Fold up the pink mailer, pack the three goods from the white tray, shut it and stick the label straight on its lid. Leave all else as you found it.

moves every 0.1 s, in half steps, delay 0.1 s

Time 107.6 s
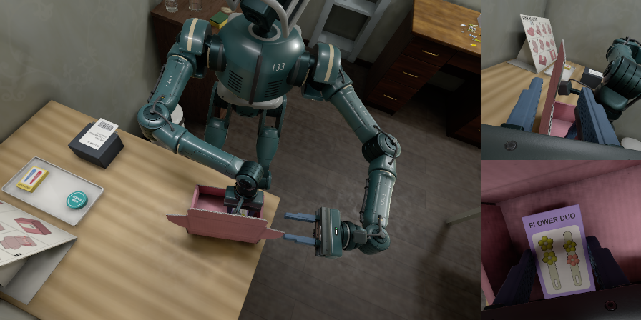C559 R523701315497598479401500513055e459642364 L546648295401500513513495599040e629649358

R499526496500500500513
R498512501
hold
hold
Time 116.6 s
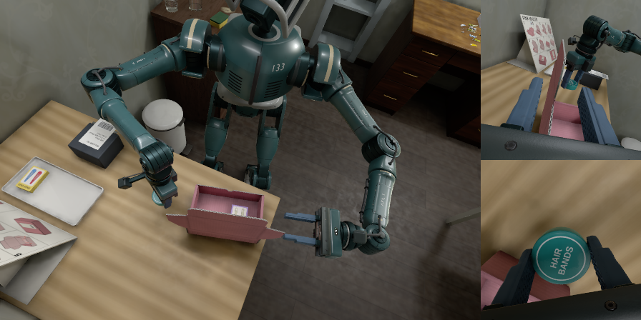C559 R469684324491599493436499577056e425636381 L546648295401500513513495599040e629649358

R621496498499476498500
R621496498502476499500
R616500497502478499500
R572522493500486500500
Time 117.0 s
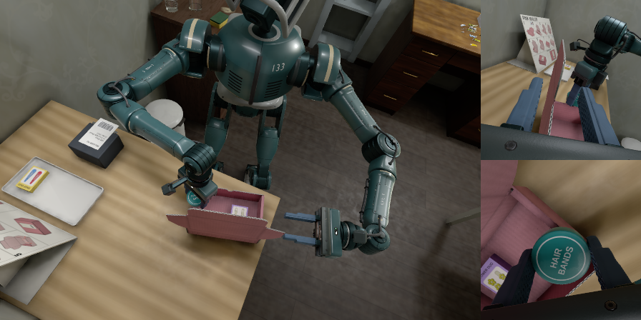C559 R495684323493599492423499564056e440635370 L546648295401500513513495599040e629649358

R526548488
R498566482
R497572481499500498500
R497568481
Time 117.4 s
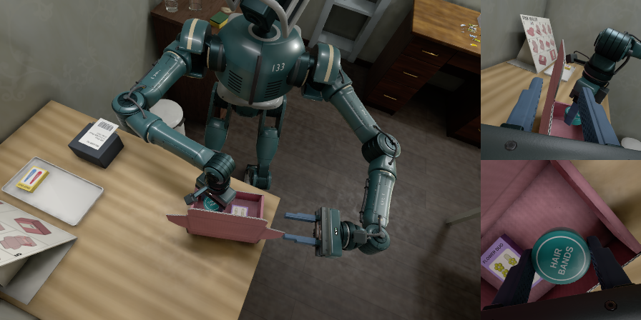C559 R501692321493599492421499561056e444639369 L546648295401500513513495599040e629649358

R496558483
R496542491
R499526496500500500513
R500512500
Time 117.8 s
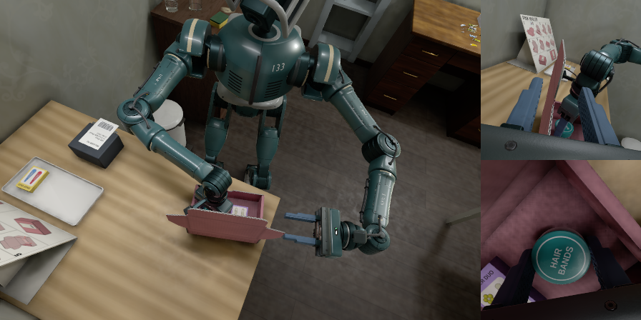C559 R500705318493599492421500561056e445646369 L546648295401500513513495599040e629649358

hold
hold
R500494500
R501472502
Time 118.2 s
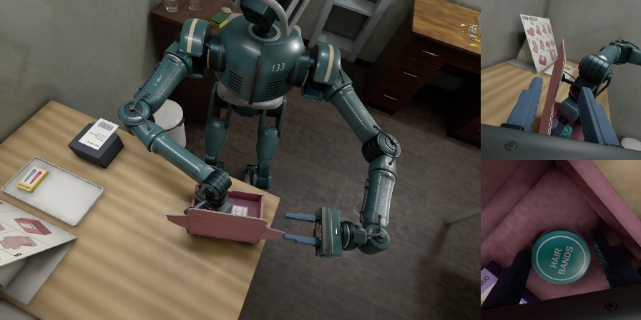C559 R500706318493599492421500561069e445646369 L546648295401500513513495599040e629649358

R501448504
R501432512
R502428518
R502426525
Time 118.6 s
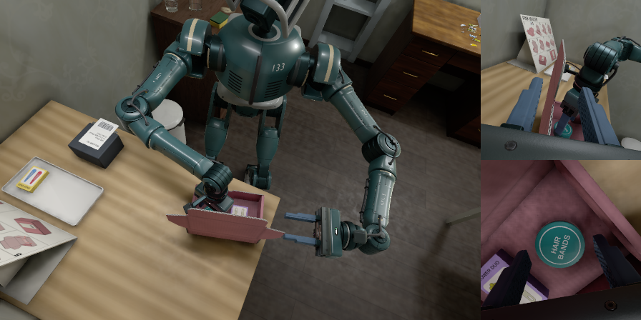C559 R500697319493599492421500561069e444642369 L546648295401500513513495599040e629649358

R495432525500504500500
R455460523497526495500
R412490520496548491500
R385506519496562486500
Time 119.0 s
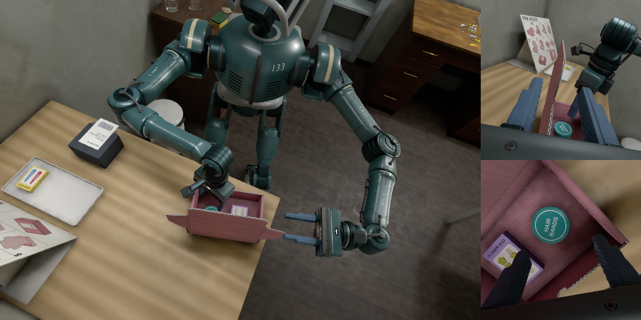C559 R495684324494599490429503570069e434636374 L546648295401500513513495599040e629649358

R384508517494564487500
R386506516495564489500
R387506518495562489500
R384506517494562487500
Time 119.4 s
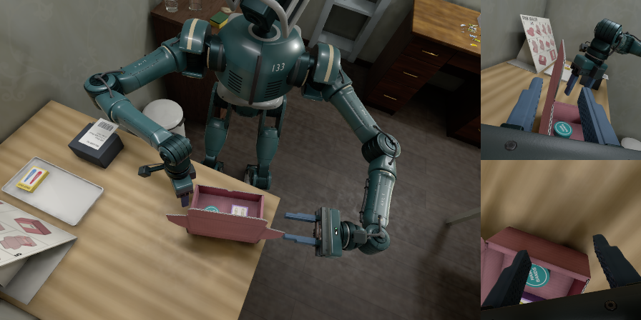C559 R470685328499599488468511594069e416639390 L546648295401500513513495599040e629649358

R384506517494562487500
R386504516495562489500e449496582
R386506516495562489500
R384504517495564489500
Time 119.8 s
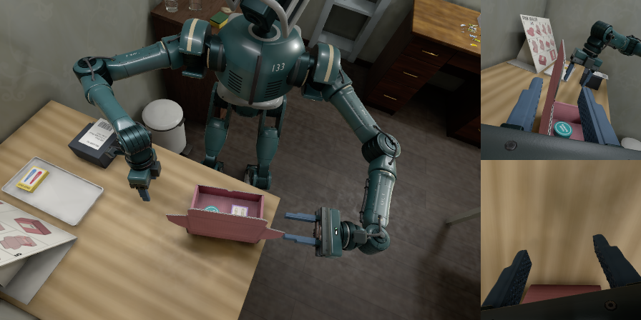C559 R446686332501599483514517598069e405639407 L546648295401500513513495599040e629649358

R384506517494564487500
R386506516492562488500
R384506517493562490500
R384506517495562489500
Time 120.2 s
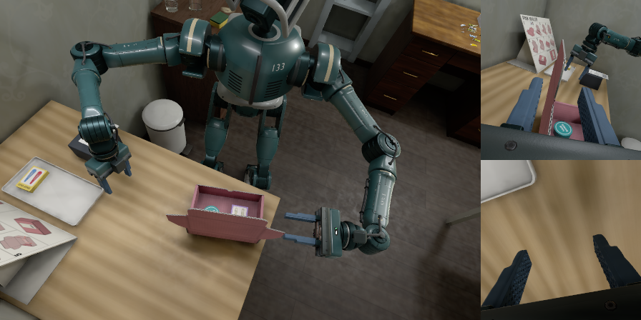C559 R425687336501598478553518583069e401640419 L546648295401500513513495599040e629649358

R383504515494562487500
R383504515494562487500
R382504518492562488500
R382506518495562489500
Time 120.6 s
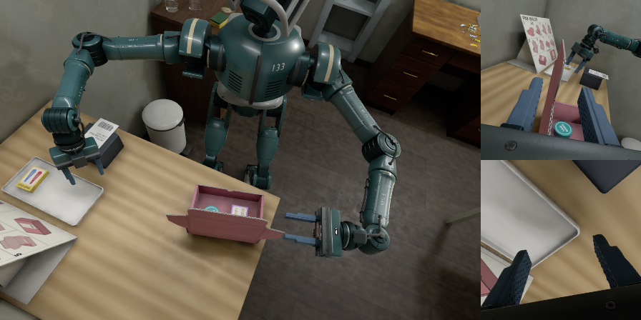C559 R397688341498596474588514545069e399640431 L546648295401500513513495599040e629649358

R382506518495564489500
R384506517493564490500
R382506518493564490500
R384506517494562487500
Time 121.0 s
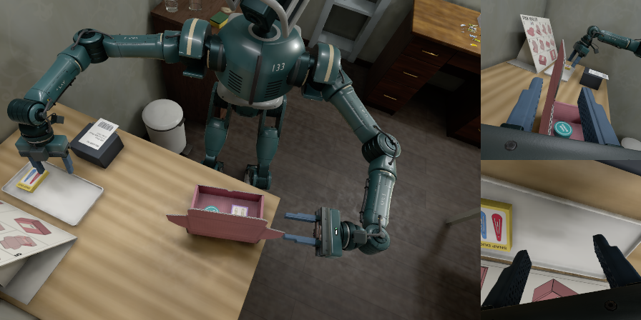C559 R372690345493596471600507499069e399640432 L546648295401500513513495599040e629649358

R392506514493558490500e501500473
R430504510496536493500e502496482
hold
R499498498
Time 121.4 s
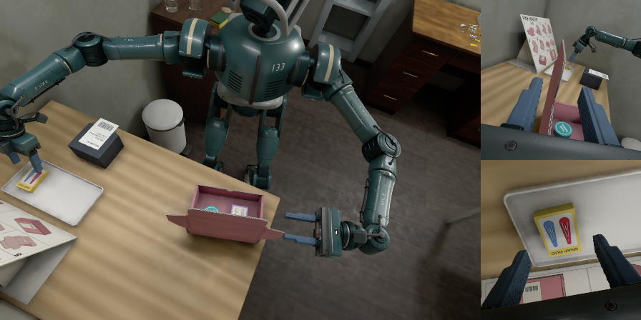C559 R354691348490595471594499466069e399640428 L546648295401500513513495599040e629649358

R502498499501500502500
hold
hold
R499526491
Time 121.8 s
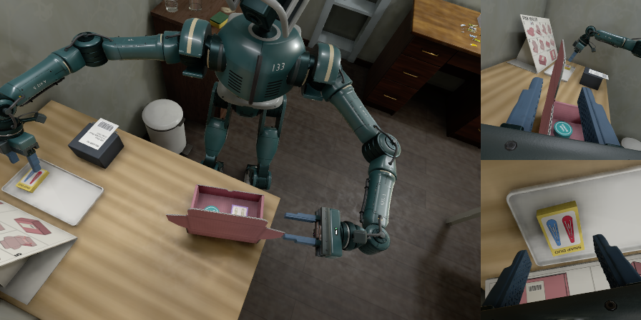C559 R354690348490595471594500466069e399640428 L546648295401500513513495599040e629649358

R496550483
R496556483
R497544488
R498536489
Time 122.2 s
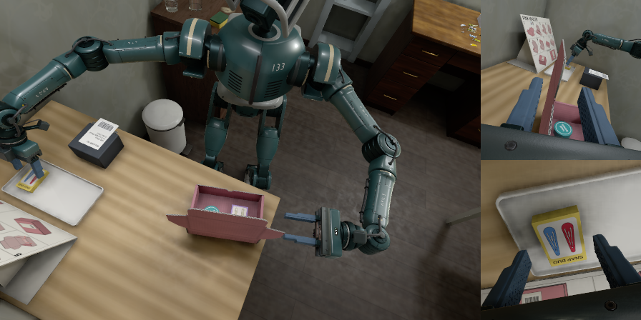C559 R354699346490595471594500466069e400642424 L546648295401500513513494599040e629649358

R496532491
R497520492
hold
hold
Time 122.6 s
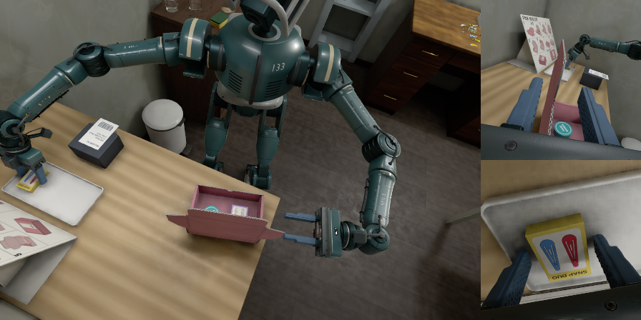C559 R353705344490595471594500466069e401644421 L546648295401500513513495599040e629649358

R500500500500500500497
R500500500
R500500500500500500497
hold
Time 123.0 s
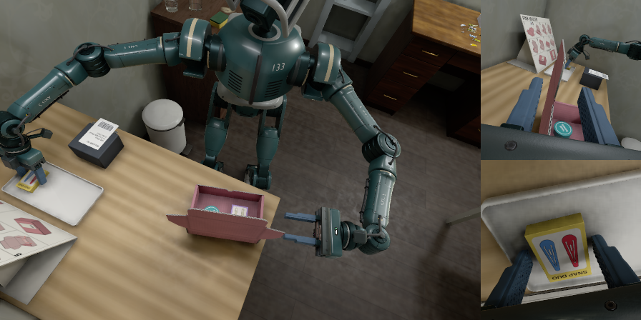C559 R353705344490595471594500466066e401644421 L546648295401500513513495599040e629649358

R500500500500500500497
hold
R500500500500500500497
hold
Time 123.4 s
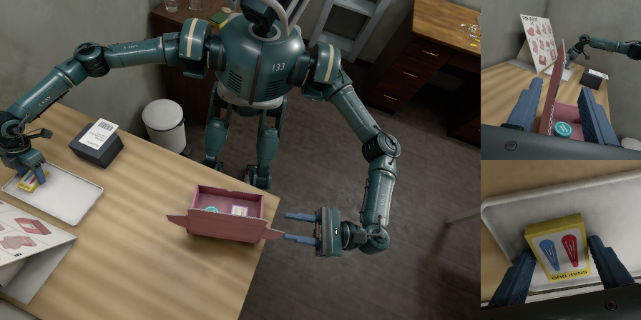C559 R353705344490595471594500467057e401644421 L546648295401500513513495599040e629649358

R500500500500500500497
hold
R500500500500500500497
hold
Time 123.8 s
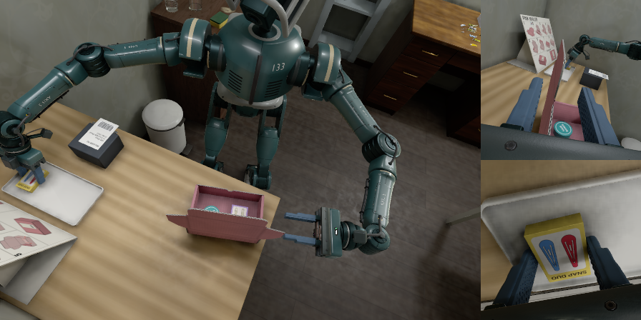C559 R353705344490595471594500467052e401644421 L546648295401500513513495599040e629649358

R500500500500500500497
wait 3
R500496500
R500482500
R500466500
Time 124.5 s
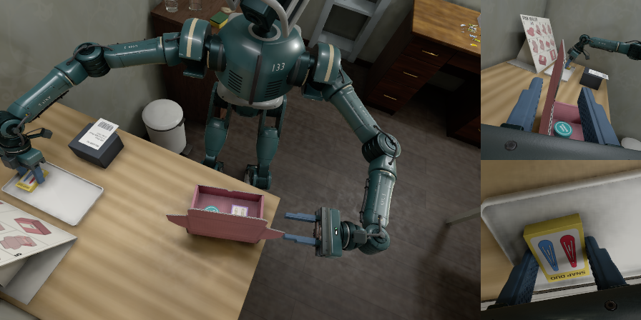C559 R353703344490595471594500467051e401644422 L546648295401500513513495599040e629649358

R500458500
R500462500
R500476500
hold
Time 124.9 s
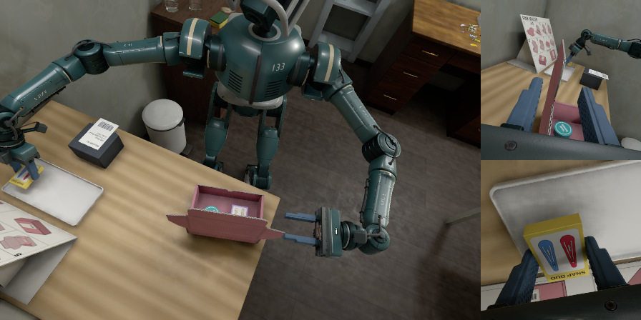C559 R353696344490595471594500466051e401642422 L546648295401500513513495599040e629649358

hold
hold
R518462498500498500500
R543428496500496500500
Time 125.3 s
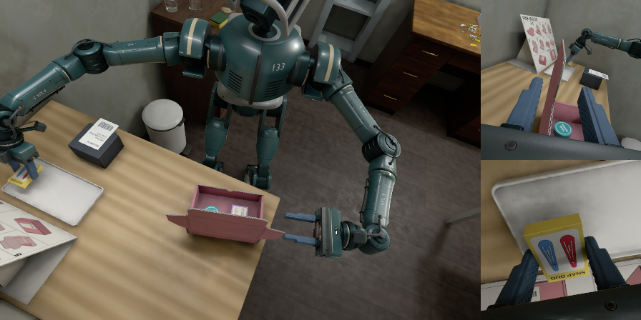C559 R354693344490595471594500467051e400641423 L546648295401500513513494599040e629649358

R578438491498496501500
R605478488500496500500
R620498485502496499500
R624498485502496499500
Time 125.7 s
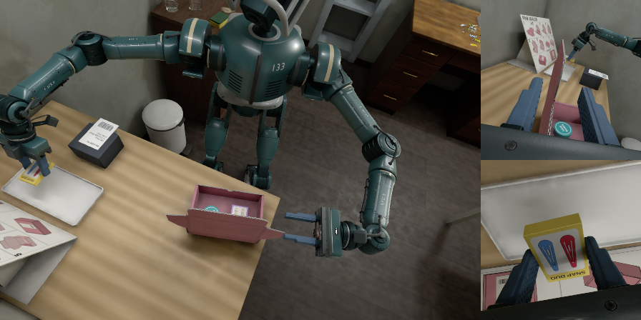C559 R374685341490595471595501470051e399639429 L546648295401500513513495599040e629649358

R623498486499496498500
R623500486499494498500
R623500486e501496483
R623500486502496499500e504496473
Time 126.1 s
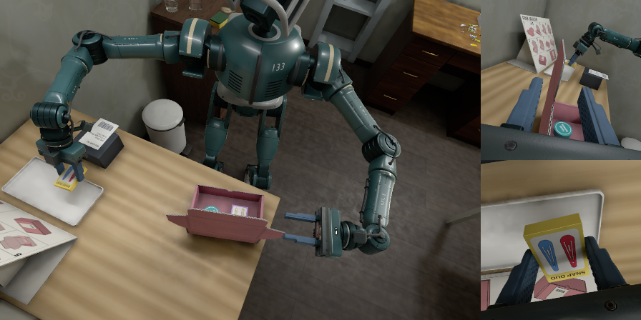C559 R396685338491595470596500472051e399639430 L546648295401500513513495599040e629649358

R623498486502496499500e506498465
R620500485502494499500
R621498484
R623498486499496498500
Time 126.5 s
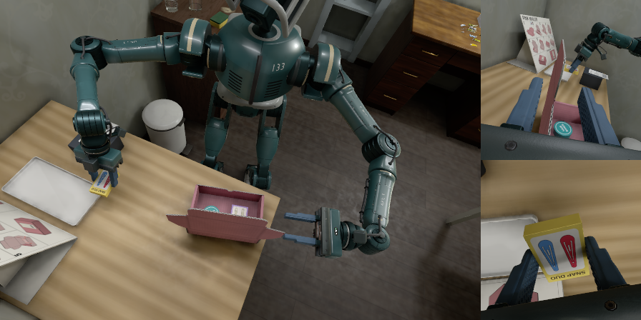C559 R425685334492595470597501475051e401639419 L546648295401500513513495599040e629649358

R623498486499496498500
R621498487500496500500
R623498486502496499500e536496421
R621498484502494499500
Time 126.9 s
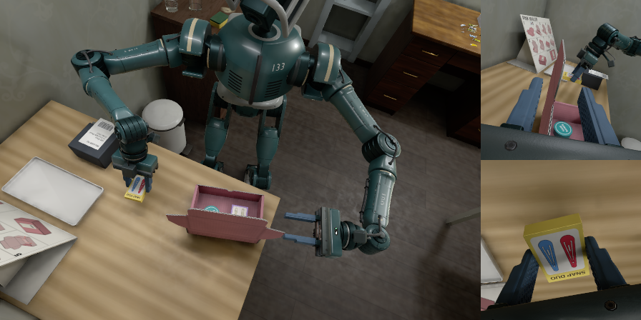C559 R448684331493595470598501478051e405640409 L546648295401500513513495599040e629649358

R620498485
R621498487500496500500
R620498485499496498500
R621498484499496498500
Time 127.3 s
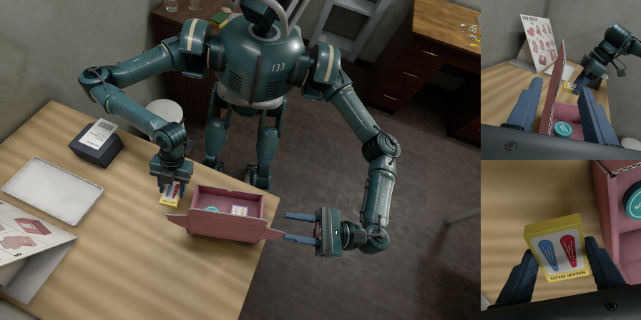C559 R476684327494595470598500481051e419640387 L546648295401500513513495599040e629649358

R623498486500496500500
R623498486500494500500
R620498485
R620498485500496500500e599490446
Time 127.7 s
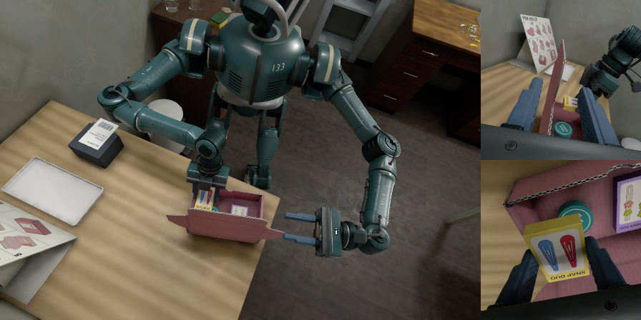C559 R502684323495595470599500484051e437640372 L546648295401500513513495599040e629649358

R623498486500496500500
R615502486499496498500
R569522485
R523544484
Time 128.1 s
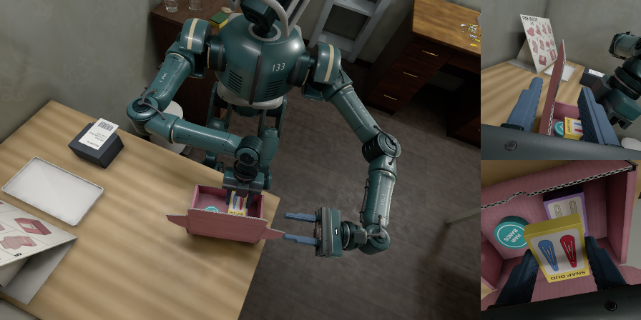C559 R524685320495595469599500486051e456639364 L546648295401500513513495599040e629649358

R498558482
R497556481
R497546481
R496538483
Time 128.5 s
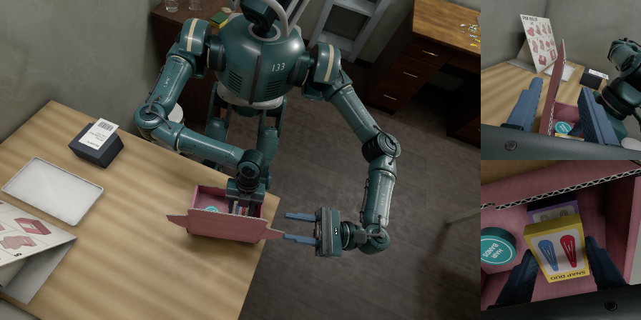C559 R523695316496595469599500486051e457643364 L546648295401500513513495599040e629649358

R499530491
R501522497500500500513
hold
hold
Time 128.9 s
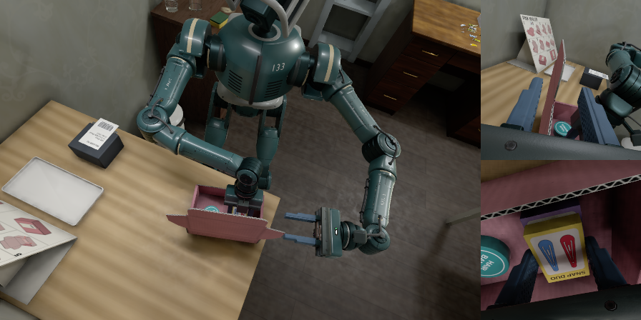C559 R523701315496595469599500487061e458647364 L546648295401500513513495599040e629649358

hold
R498496501
R499468506
R501434512
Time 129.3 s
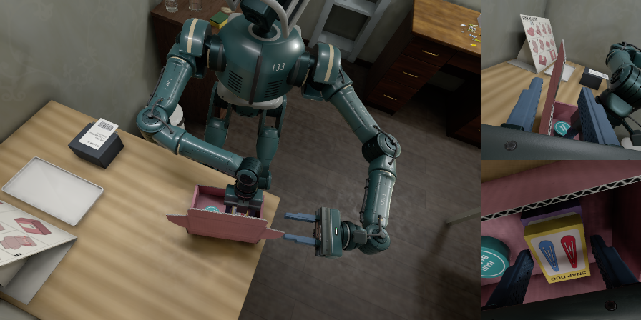C559 R523700315496595469599500487064e458647364 L546648295401500513513495599040e629649358

R503414522
R497418531500496500497
R458436528499474498500
R416452518496452498497
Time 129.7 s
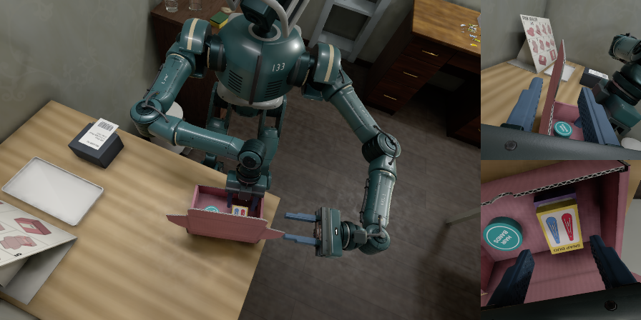C559 R520682320498595468600500494061e452638366 L546648295401500513513495599040e629649358

R390464511496440498497
R388464512495438496497
R391464513495438496497
R389464514496438498497
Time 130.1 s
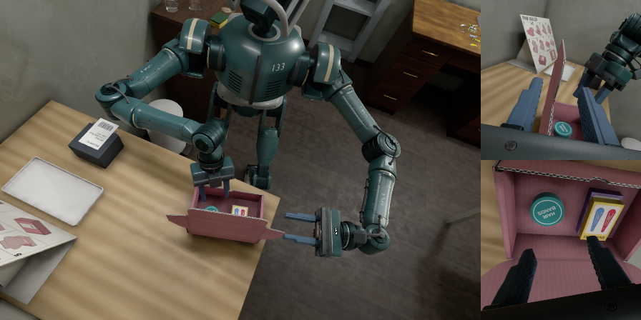C559 R497674323515593468593497537055e426638380 L546648295401500513513495599040e629649358

R390464511496438498497
R393458506496438498497
R404442489495438496497
R423426472495438496497
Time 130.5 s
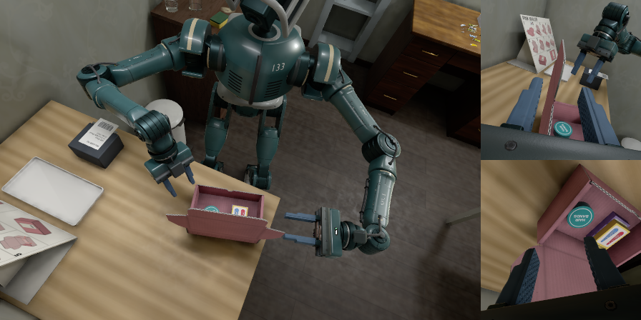C559 R475665325531592476568497573049e414638393 L546648295401500513513495599040e629649358

R440416453494438499497
R456422441494438499497
R489468426493438497497
R521516419493442497497
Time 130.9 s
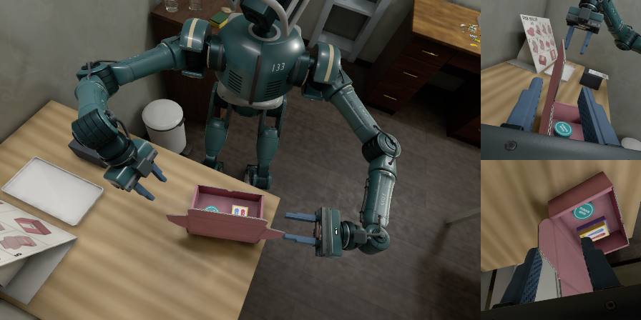C559 R466650313542590489529499596043e422632384 L546648295401500513513495599040e629649358

R526530445497462499497
R512516478498486501497
R501504497498498501497
hold
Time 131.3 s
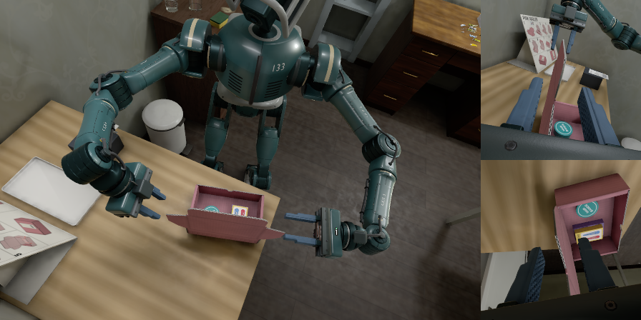C559 R469654306544590495513500599037e430632377 L546648295401500513513495599040e629649358

R503506498 L497500502
R515528497 L475496517493500500500
R527554497498502501500 L452494529488502501500
R529564497 L446496527
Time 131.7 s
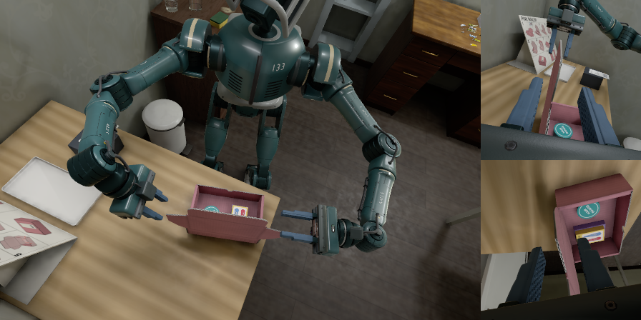C559 R472660306543590494513500599037e430635377 L541647298401501513513499599040e629649358

R525554498 L452498515
R515530497 L457500507
R506510498500500500496 L460500505500500500496
R500500500 L473500503
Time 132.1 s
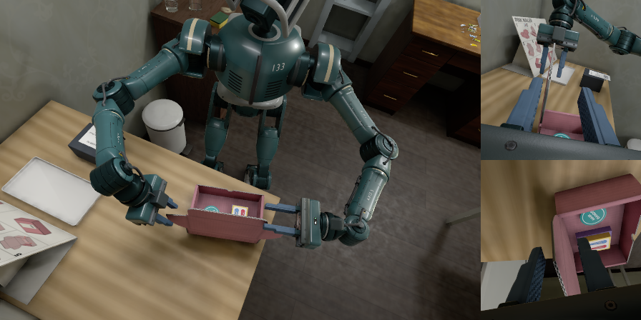C559 R475667305543590494513500599037e429639377 L533647301401500514514500599039e627650357

L491500501500500500496
R500500500500500500496
L502500499500500500496
R500500500500500500496
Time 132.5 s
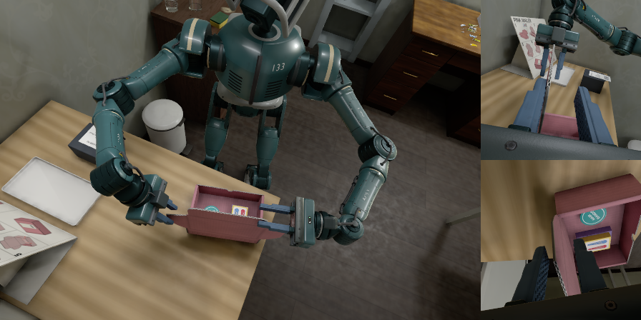C559 R475667305543590494513500599029e430639377 L531647301401500514514500599029e626650356

L500500500500500500496
R500500500500500500496
L500500500500500500496
R500500500500500500496
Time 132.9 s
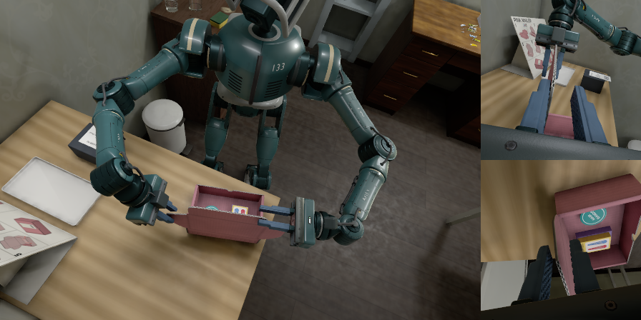C559 R475667305543590494513500599021e430639377 L531647301401500514514500599020e625650356

L500500500500500500496
R500500500500500500496
L500500500500500500496
R500500500500500500497
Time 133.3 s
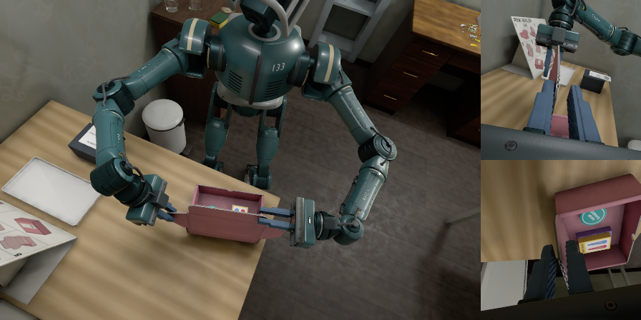C559 R475667305543590494513500599013e430639377 L531647301401500514514500599012e625650356

L500500500500500500497
R500500500500500500497
L500500500500500500497
R500500500500500500497
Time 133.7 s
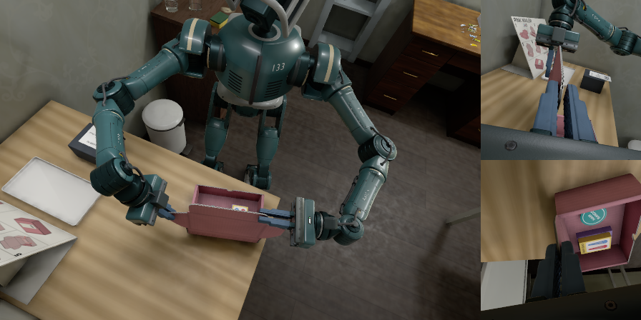C559 R475667305543590494513500599004e430639377 L531647301401500513513500599004e625650356

L501500502500500500497
L499500503
L499500506496502501500
L501502512478504503506
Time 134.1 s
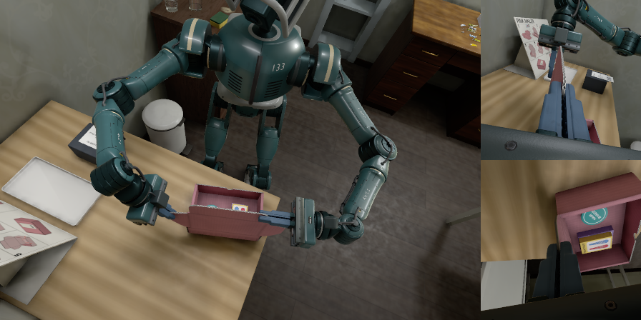C559 R475667305543590494513501599002e429639377 L531647300401501512512501599002e626650357

R499500498500500500506 L502504518457504504500
L502506521445504508500
L502510521442504507500
L502512518440504507500
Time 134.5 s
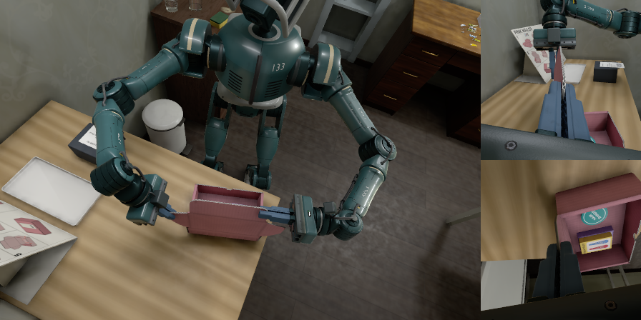C559 R475667305543590494512501599002e430639377 L531647304401500512511531594003e628652358

L502514518435502507500
L502516518433502508500
L503518515433502508500
L502518513432504507500e504516509
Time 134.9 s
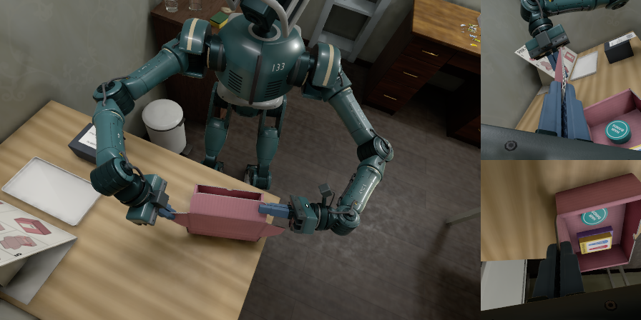C559 R475667305543590494512501599002e430639377 L531650307401500512508574567002e629659361

L503520512432502507500
L502520511432502507500
R498500501503502501500 L503520508432502507500
L501518504433502508500
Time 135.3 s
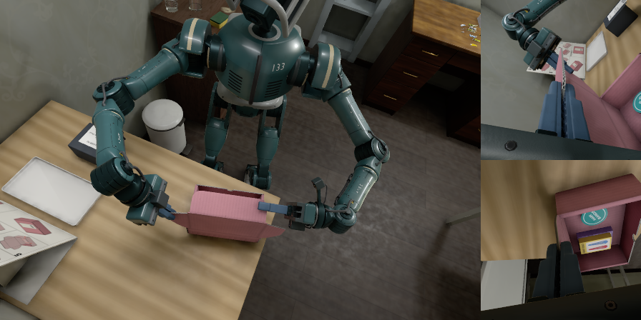C559 R475667305543590493513501599002e429639377 L532654309401500513504595530002e630661362

L501518502433502508500
L500518500433500508500
L501518497433500508500
L501518494433500508500
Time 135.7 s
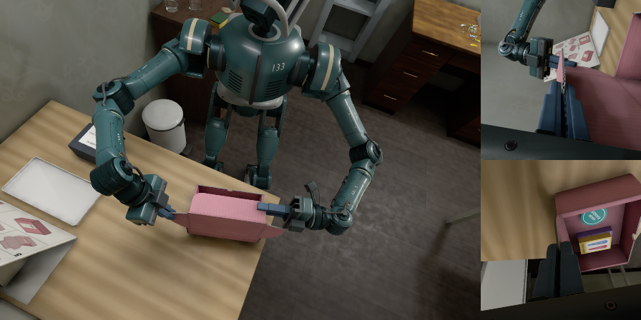C559 R475667305543590494513501599002e429639377 L532659310401501513498598478003e627668363

L500516493435500507500
L500510493450500507500
L501504497470500506500
L501494502510500501500
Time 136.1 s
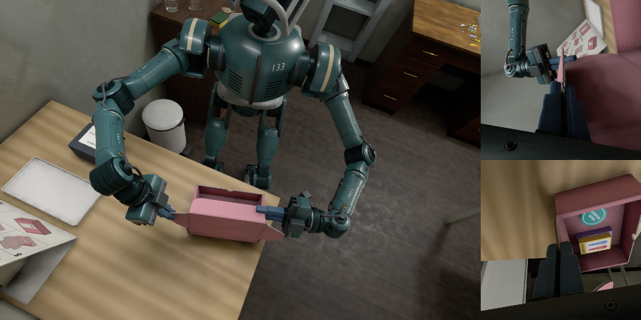C559 R475667305544590493513501599002e429639377 L532661308401501513494585447003e625671364

L503482508548500497500
L501474509569500495500
R500500500 L501474509572502496500
L502474506573502495500
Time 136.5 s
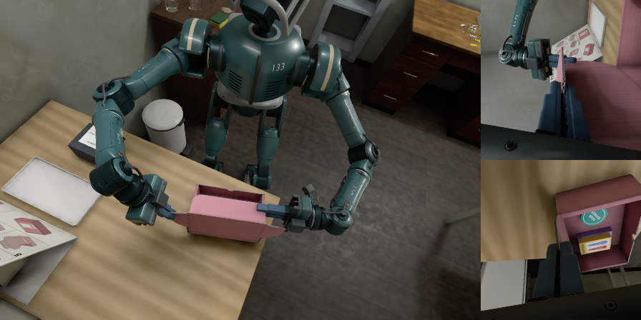C559 R475667305544590494513500599002e430639377 L532658309401501512499598480003e627668364

L501476502572502493500
L502476499572502493500
L501478494568502493538
L501486497543502496500
